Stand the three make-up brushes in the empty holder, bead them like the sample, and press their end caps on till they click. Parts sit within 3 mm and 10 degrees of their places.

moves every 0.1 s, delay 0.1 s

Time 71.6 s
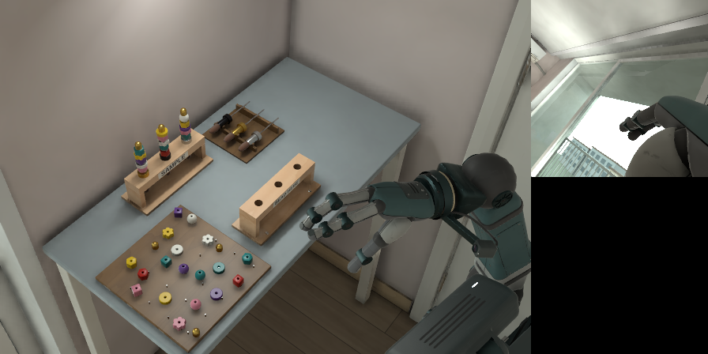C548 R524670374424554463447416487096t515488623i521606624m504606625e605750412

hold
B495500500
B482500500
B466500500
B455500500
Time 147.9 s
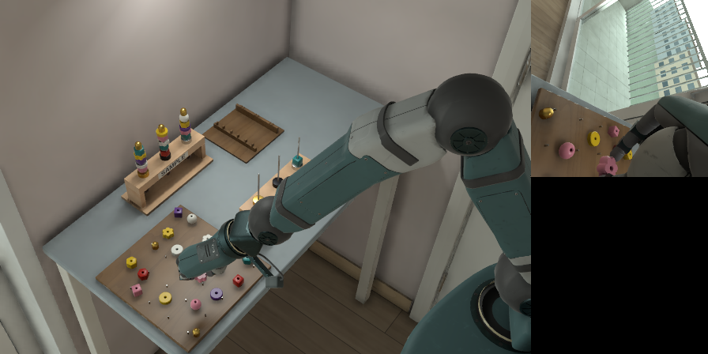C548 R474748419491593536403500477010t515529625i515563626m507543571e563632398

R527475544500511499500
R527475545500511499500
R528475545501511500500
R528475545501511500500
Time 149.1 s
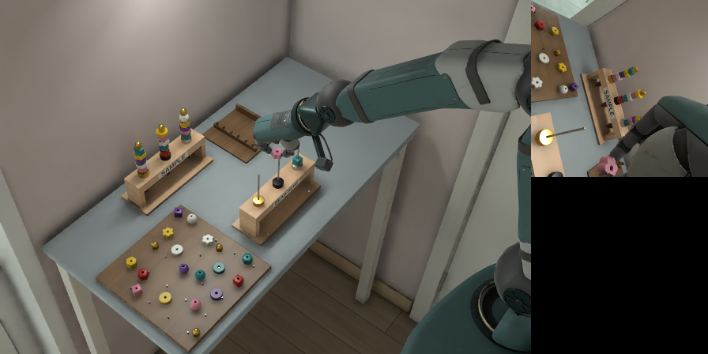C548 R508724473510593535404500527010t515529625i515563626m507543571e587624402

R519499530501507499500
R511499517
hold
R502500502
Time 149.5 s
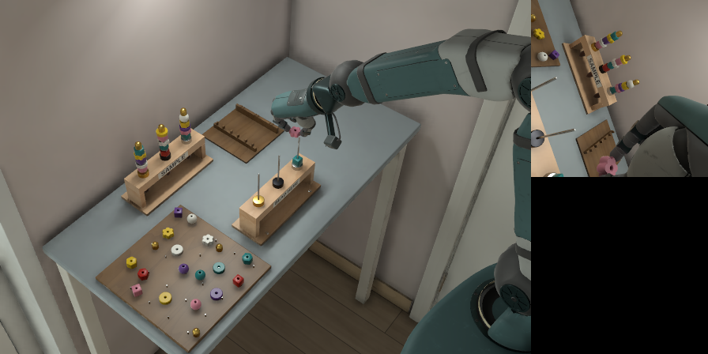C548 R516723485514593534407500537010t515529625i515563626m507543571e587625406

hold
hold
hold
R504508506500502500500
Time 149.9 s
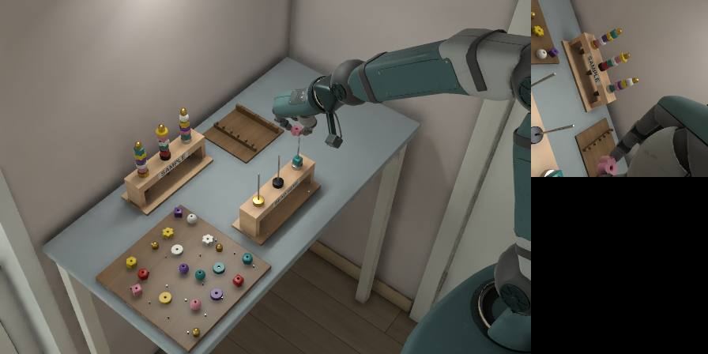C548 R517723486514593534407500537010t515529625i515563626m507543571e587625406

R507515510500503500500
R505514509
R502508504
R501506500
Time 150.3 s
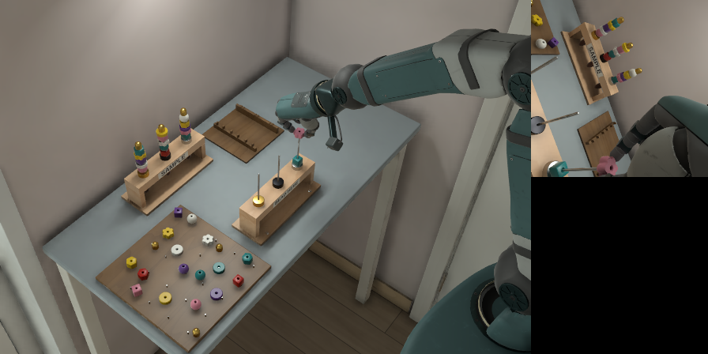C548 R518728489515593534408500539010t515529625i515563626m507543571e586626409

R501509500
R500512500501499500500
R500515499503497499500
R500520498507493498500
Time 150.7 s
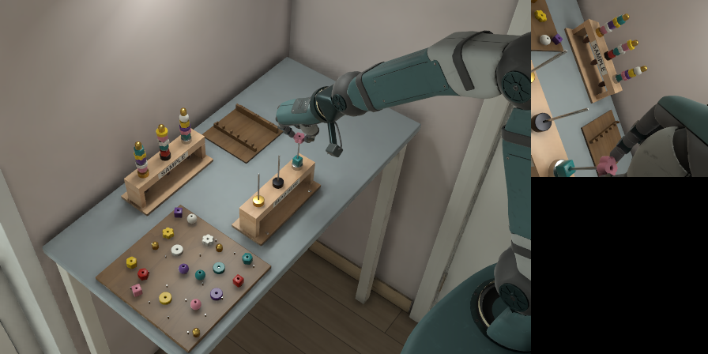C548 R518732489514593535408500538010t515529625i515563626m507543571e584627410

R500525498509490497500
R500527499507493497500
R500524499t500503499i500497499m500500499
R500514500t500501500i500499500m500500499
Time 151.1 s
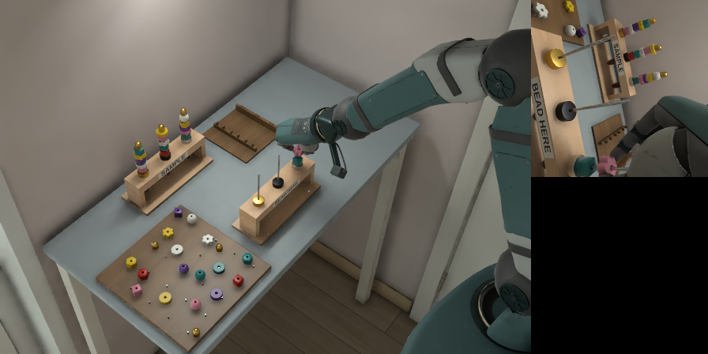C548 R518742489514588545404500528010t515529625i515563626m507543571e580629414

R500505500t500499500i500501500m500500501
Rt500497500i500503500m500500501
R500500499500500500500t500495500i500505500
Rt500495499i500507499m500500501
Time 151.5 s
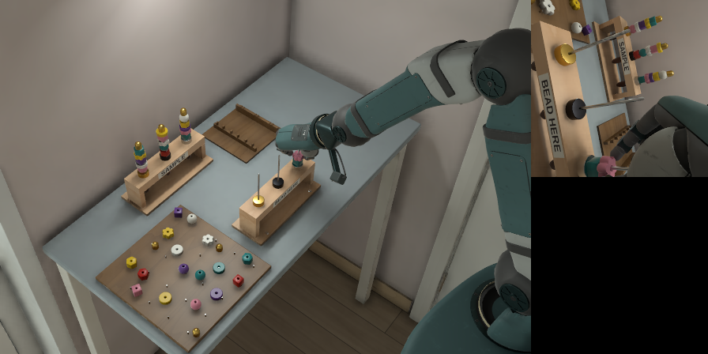C548 R519745489514588545404500528013t515527625i515565626m507543571e579630416

Rt500498499i500504499m500500502
Ri500501500
Rt500501500i500499500
Rm499500501
hold
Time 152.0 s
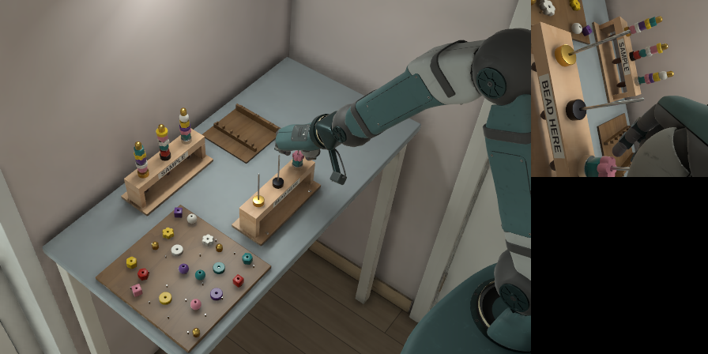C548 R518745488513588545404500528017t515524624i515569625m506543573e579630416

hold
R500490500
R500479500
R499467498
R496463493499499500500
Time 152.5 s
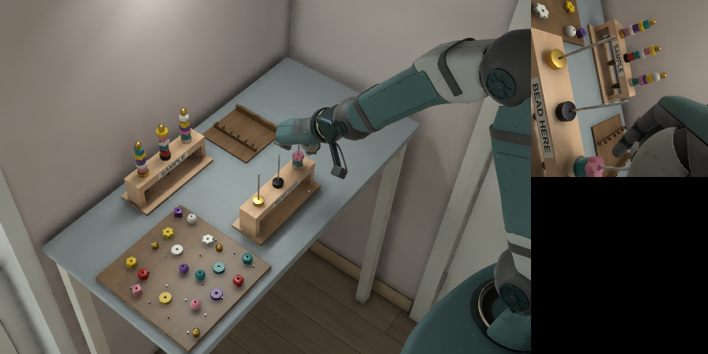C548 R518739488513588545404500528017t515524624i515569625m506543574e581629414

R489470481498498501500
R483481469497496502500
R478489460496495502500
R475493456495494502500
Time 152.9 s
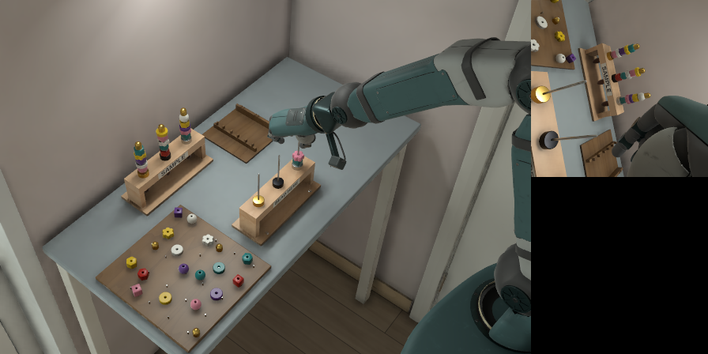C548 R513728479510590543403499524017t515524624i515569625m506543574e586625405

R474497454495494502500
R474503454495494501500
R475513456495494501500
R476522458495494501500
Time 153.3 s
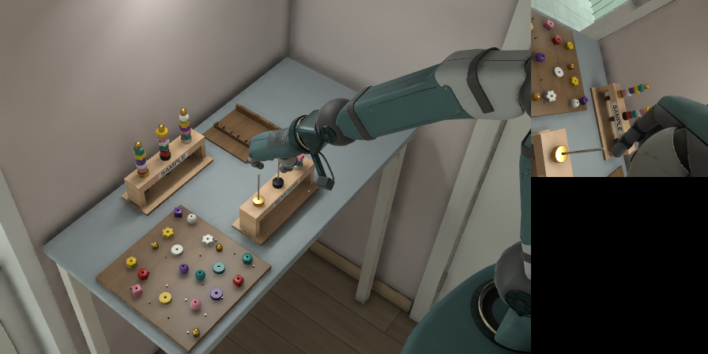C548 R503728461504593537401498516017t515524624i515569625m506543574e587624400

R476528459495494501500
R477530460495494501500
R478530460496494501500
R478530460496494501500
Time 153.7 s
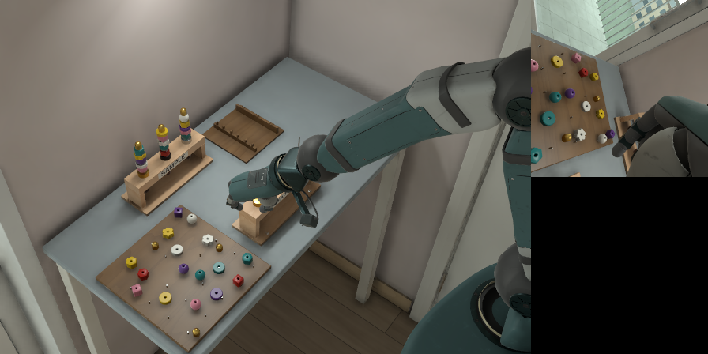C548 R495738447501595532400498509017t515524624i515569625m506543574e580626401

R478529460496495500500
R478529461495495500500
R478529461496495500500
R479529462496495500500
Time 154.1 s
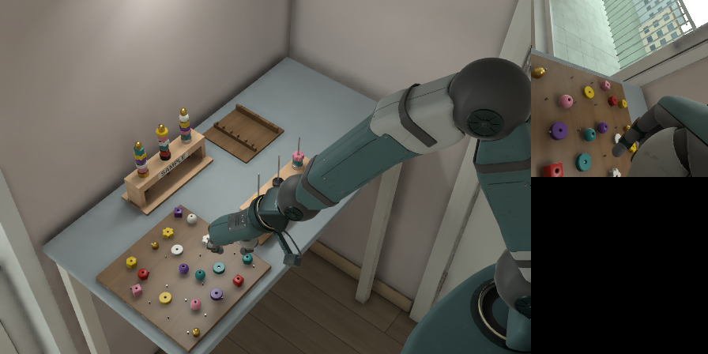C548 R485752429499597526400499500017t515524624i515569625m506543574e568630401

R483524469497496501500
R489517478498498501500
R494508488498499500500
hold
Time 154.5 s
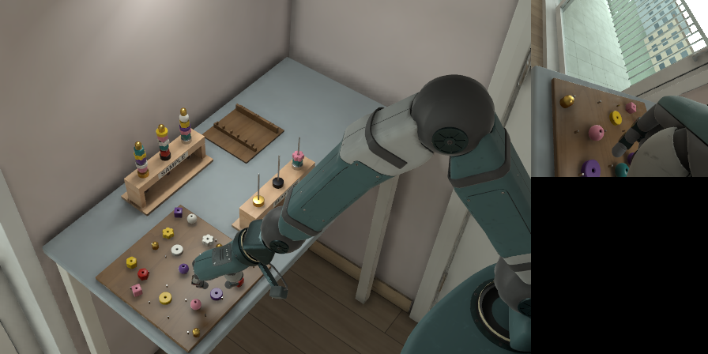C548 R479761418497597522400498495017t515524624i515569625m506543574e558636400

R499500498
hold
R501501500
R501507502
R501513503
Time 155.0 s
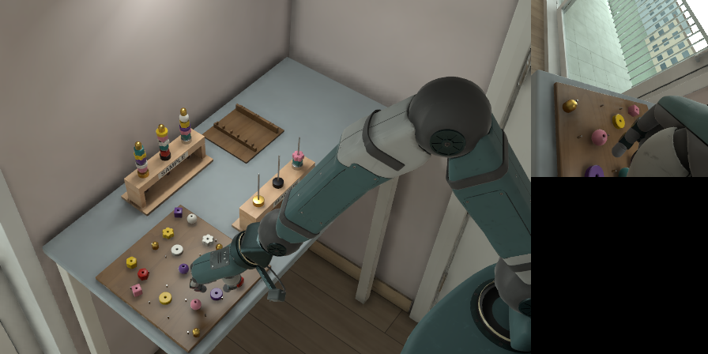C548 R479761417498598522400499495017t515524624i515569625m506543574e557636400

R501515504500501500500
R501514504
hold
R500503501
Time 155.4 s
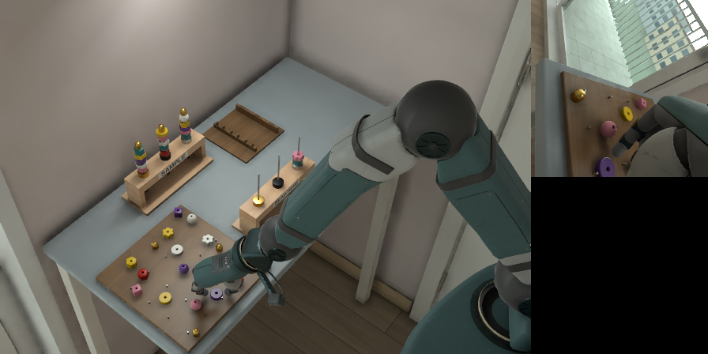C548 R479766418498598522400499496017t515524624i515569625m506543574e553639401

hold
Rt500504500i500495500
hold
Rt500504500i500495500
Rt500505500i500495500
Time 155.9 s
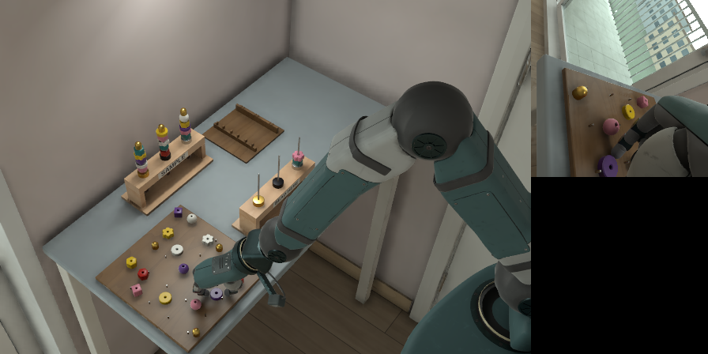C548 R479767419498598522400499496014t515526624i516566626m506543574e552640401

Ri500495500
Rt501501500i500498500
Ri500498499
Rt501501499m500500499
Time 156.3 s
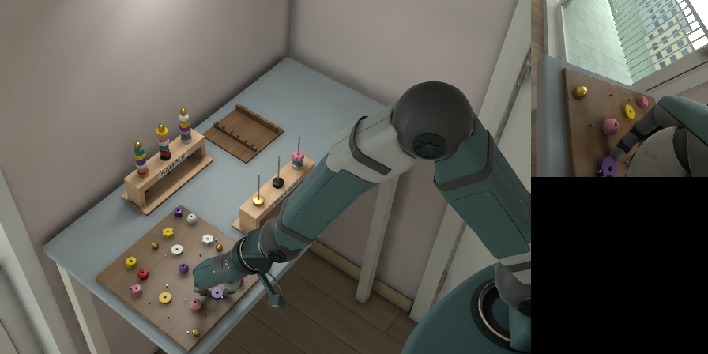C548 R479767419498598522400499496011t515528625i515563626m506543574e552640401

hold
Rm500500498
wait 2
R501491500
R502480503500501501500
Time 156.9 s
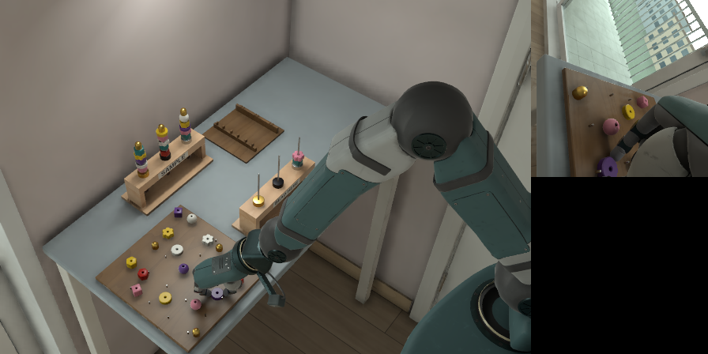C548 R479767419498598522400499496011t515527624i515563625m506544572e552640401

R507470513500503501500
R513467523500506500500
R517467532500508500500t500503500i500497500m500500502
R519468536500509500500i500496500
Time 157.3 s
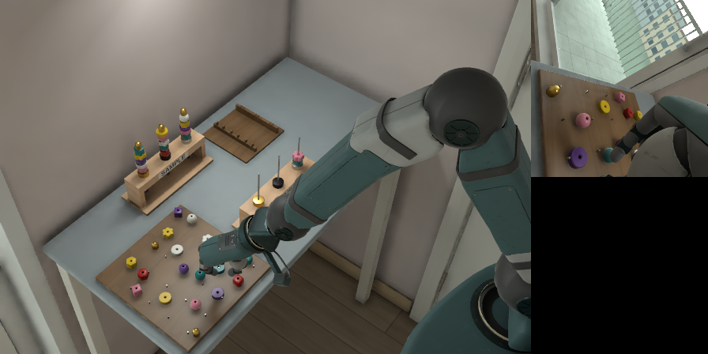C548 R483755425499598522400498502009t515529624i516562625m506543572e561634401

R521469538500509499500t500503500
R521470538500510499500t500503500i501496500
R521470539500510500500t500503500i501496500
R516476531500508500500
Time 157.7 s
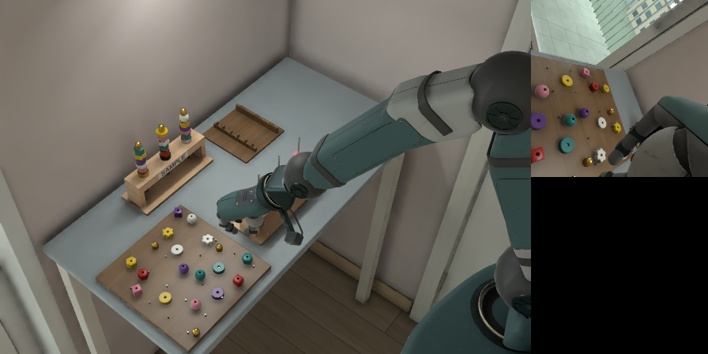C548 R491742440502598522401498516003t515532624i516557625m506543574e574628402

R509488517t500503500i500496500
Ri500496500
Rt499503501i500496500
R500500500t500498501i500501501
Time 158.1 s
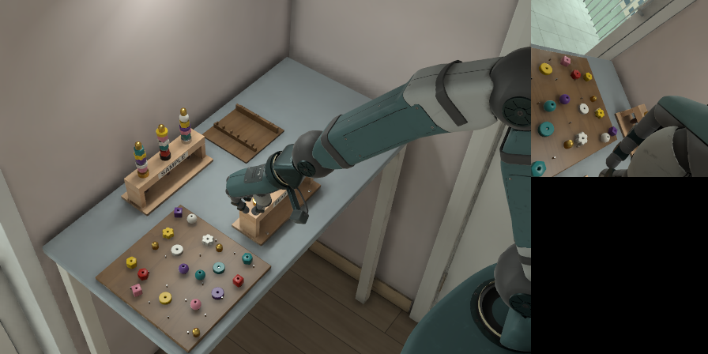C548 R494738446503598522402498521000t516535624i516553626m506543574e579626401

R497504495500499500500t500488500i499518500
R493510488499498500500i498520500
R489518479499496500500i499515499
R484524472499495501500
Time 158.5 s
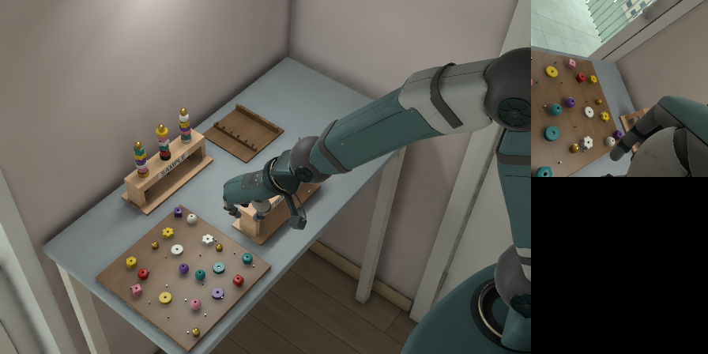C548 R492740443503598521402499519014t515526624i515567626m506544574e577627402

R482528467498494501500
R480529465498494500500
R480529464498493500500
R481528465498494501500
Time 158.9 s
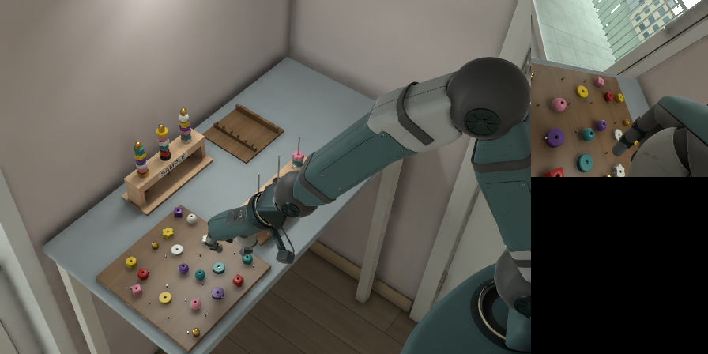C548 R485752430501598519401499510018t515524624i515571626m506544574e567631402

R485523471498495501500
R489517478499496500500
R493509486
hold
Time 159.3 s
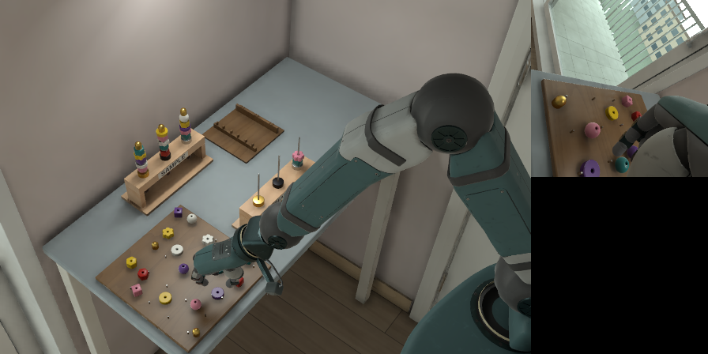C548 R479761419499599517400499504019t515524624i515571626m506544574e558636401

hold
hold
hold
R500507501
R501514502
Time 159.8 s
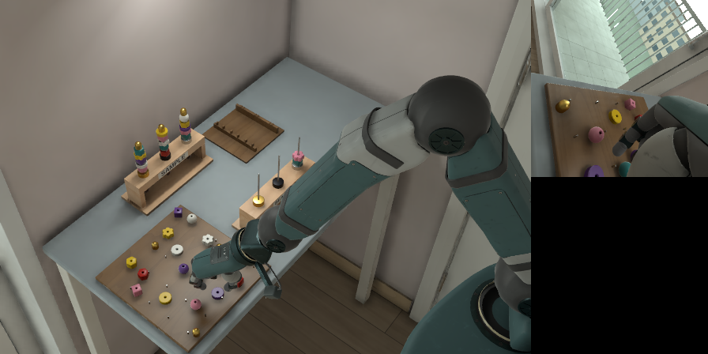C548 R479761418499599516400499503019t515524624i515571626m506544574e557636400

R501516502500501500500
R500513502
R501508502
R500503501
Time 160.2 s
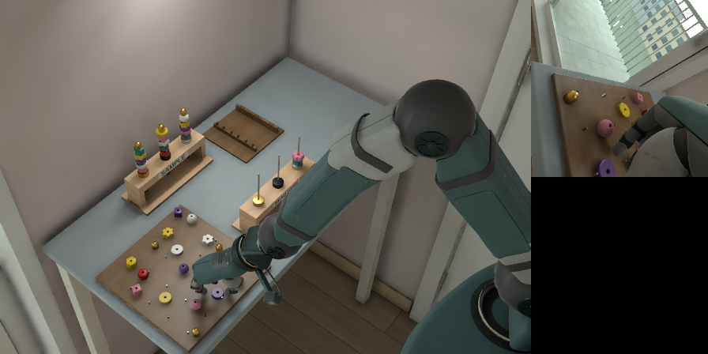C548 R479767419499599516400499504019t515524624i515571626m506544574e553639402

hold
R500501500t500504501i500495500
hold
Ri500494500
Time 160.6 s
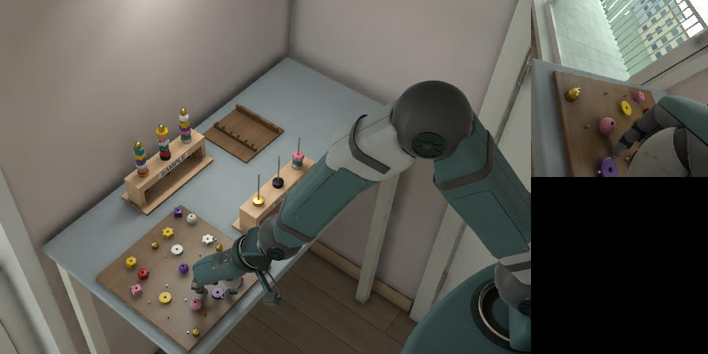C548 R479767419499599516400499504017t516524625i515569626m506543574e552640402

Rt500507500i500494500
Rt499508499i500494500
Ri500494500
Rt500504499i500497499
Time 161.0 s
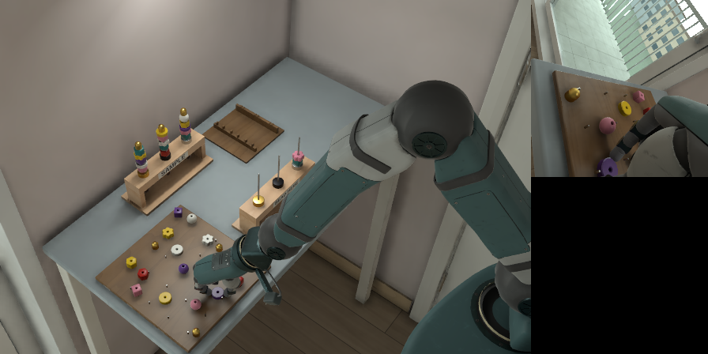C548 R479767419499599516400499504011t515528625i515563626m506543574e552640402

Rm500500499
hold
Rm500500498
Rt501504499
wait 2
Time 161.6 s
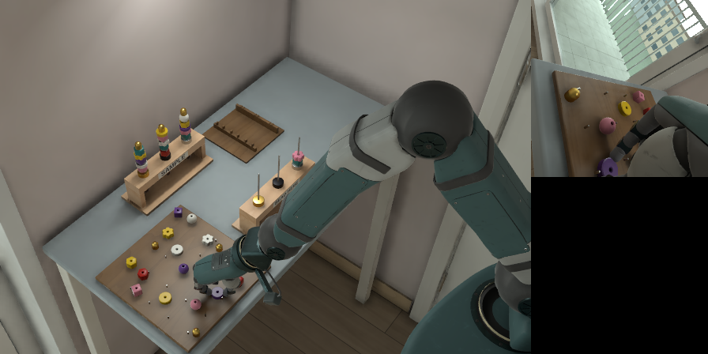C548 R479767419499599516400499504010t515528625i515563626m506544572e552640402

R500499500
R500497500
R500494500
R500492500
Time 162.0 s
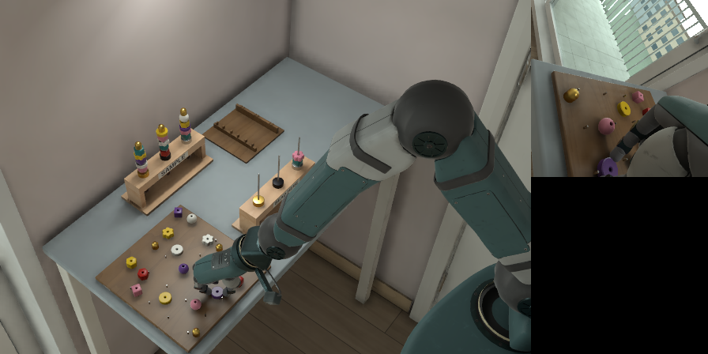C548 R479767419499599516400499504010t515528625i515563626m506544572e553639402

R500494500
hold
hold
R501489502
